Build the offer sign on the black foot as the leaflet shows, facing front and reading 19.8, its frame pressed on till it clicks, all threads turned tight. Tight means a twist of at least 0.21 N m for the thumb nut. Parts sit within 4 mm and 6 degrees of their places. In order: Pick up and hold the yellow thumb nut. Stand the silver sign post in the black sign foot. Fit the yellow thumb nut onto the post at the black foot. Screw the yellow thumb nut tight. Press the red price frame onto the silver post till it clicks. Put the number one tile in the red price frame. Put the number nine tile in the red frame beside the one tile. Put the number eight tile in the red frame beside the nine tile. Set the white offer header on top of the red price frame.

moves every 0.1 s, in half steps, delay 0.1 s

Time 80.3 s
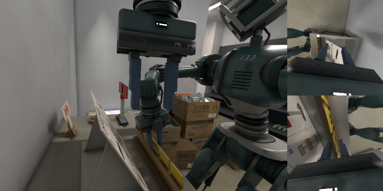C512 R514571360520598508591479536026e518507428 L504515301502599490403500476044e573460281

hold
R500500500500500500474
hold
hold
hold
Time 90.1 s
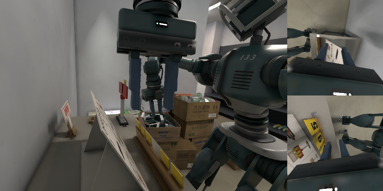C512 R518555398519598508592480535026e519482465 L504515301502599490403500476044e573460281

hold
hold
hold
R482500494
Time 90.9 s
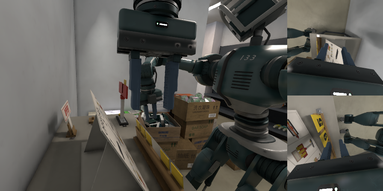C512 R509558394520598508591479535026e518484460 L504515301502599490403500476044e573460281

R456530482
R479538491
R496542499
R504540501
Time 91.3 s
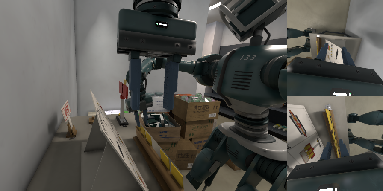C512 R501565391520598508591479536026e516490453 L504515301502599490403500476044e573460281

R507532502
R504518501
hold
R500500500
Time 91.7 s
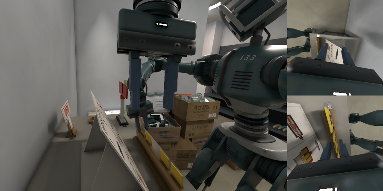C512 R502571391519598508591479536026e516493453 L504515301502599490403500476044e573460281

hold
R500500500500500500474
hold
hold
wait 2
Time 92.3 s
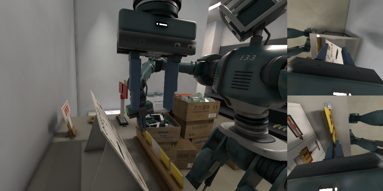C512 R502571391519598508591479536007e516493453 L504515301502599490403500476044e573460281

hold
R498496500
R496478499
R491454496e502472500
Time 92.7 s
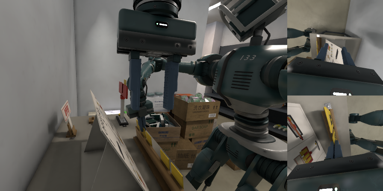C512 R502570391520598508591479536002e516493453 L504515301502599490403500476044e573460281

R484430496e504460499
R484416496e506456499
R490414502499500502500
R500418516499500504500
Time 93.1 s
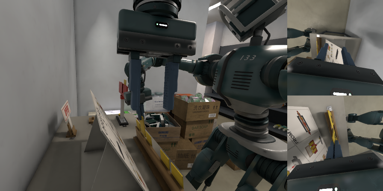C512 R499554390519598507591479536002e517485453 L504516301503599490403500476044e573460281

R512422538499500504500
R520422555
R525428568499500502500
R527434574499500504500
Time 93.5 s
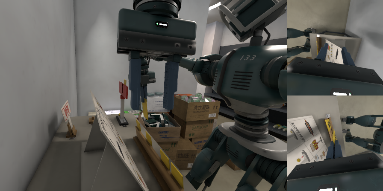C512 R502536399516598506592483536002e520476463 L504515301502599490403500476044e573460281

R524440581499500504500
R519444586499500504500e545480580
R512448588499500504500e548486577
R504450590501500504500e549496570
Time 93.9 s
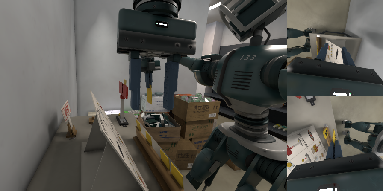C512 R507523418512599504592487536002e529471482 L504515301502599490403500476044e573460281

R494452592501500504500e547504565
R486454592499500504500e546508559
R476456593499500504500e541510549
R467460589499500504500e534510537
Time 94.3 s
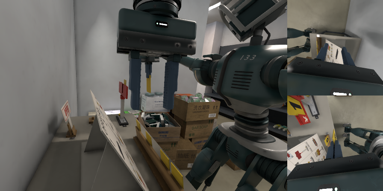C512 R507513435509600503593490536002e540471496 L504515301502599490403500476044e573460281

R453464584499500504500
R442466582500500506500
R434470574500500506500
R424474568500500506500
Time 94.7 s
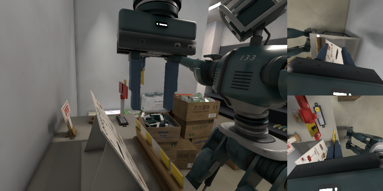C512 R495504457505600501593495536002e546474503 L504515301502599490403500476044e573460281

R416480560
R410486551499500504500
R411494541500500506500e467482459
R419500531
